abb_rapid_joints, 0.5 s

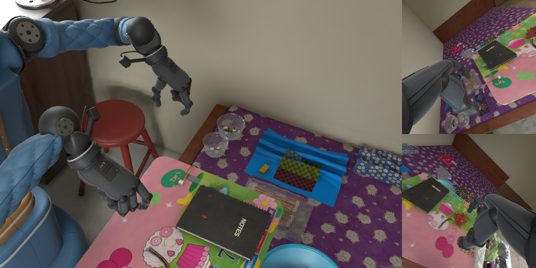R joints 106 17 -70 96 -123 100 -109, 609 -29 485, 0 0 -100, 100 0 0, 42, tips 17 4 122, 27 82 117, 6 44 75, -13 40 67. L joints 58 63 -21 126 63 -94 47, 531 329 432, 0 -9 -100, -100 -5 0, 42, tips 17 -4 122, 27 -82 117, 6 -44 75, -13 -41 67. Torso joints 191. Camera 963 -453 1254, -28 64 -72, 90 43 4
T_ROB_R: MoveAbsJ [105.6,16.8,-70.3,96.5,-123.0,100.4,-109.4], vmax, fine, tool0;
T_ROB_R: g_MoveTo 42.3;
T_ROB_R: Set_thumb [17.1,4.1,122.2];
T_ROB_R: Set_index [27.0,82.0,116.9];
T_ROB_R: Set_middle [5.6,43.9,75.1];
T_ROB_R: Set_ring [-13.1,39.9,67.0];
T_ROB_L: MoveAbsJ [58.4,63.0,-21.0,125.7,62.9,-94.2,46.8], vmax, fine, tool0;
T_ROB_L: g_MoveTo 42.3;
T_ROB_L: Set_thumb [17.2,-4.0,122.2];
T_ROB_L: Set_index [27.0,-81.8,117.1];
T_ROB_L: Set_middle [5.6,-43.9,75.1];
T_ROB_L: Set_ring [-13.1,-40.5,66.9];
Set_torso [191.0];

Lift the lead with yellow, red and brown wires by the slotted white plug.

T_ROB_R: MoveAbsJ [106.2,13.5,-71.1,93.9,-123.5,100.3,-108.5], vmax, fine, tool0;
T_ROB_R: g_MoveTo 11.7;
T_ROB_R: Set_thumb [17.2,25.7,107.9];
T_ROB_R: Set_index [25.3,60.2,109.2];
T_ROB_R: Set_middle [5.6,43.8,74.9];
T_ROB_R: Set_ring [-12.9,39.9,66.9];
T_ROB_L: MoveAbsJ [55.8,48.4,-30.5,116.0,47.3,-86.4,52.5], vmax, fine, tool0;
T_ROB_L: g_MoveTo 14.9;
T_ROB_L: Set_thumb [17.3,-24.7,108.2];
T_ROB_L: Set_index [26.3,-67.3,109.2];
T_ROB_L: Set_middle [5.6,-43.9,75.0];
T_ROB_L: Set_ring [-12.9,-40.5,66.8];
